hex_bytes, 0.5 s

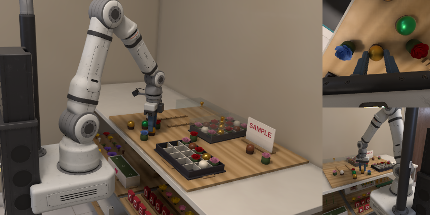R -4 575 1464, 1 100 0, 30 0 96, 32. Base. Camera 1404, 2 31 95, 100 -6 0

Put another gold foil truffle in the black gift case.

6F4725662800800800BF4800800800
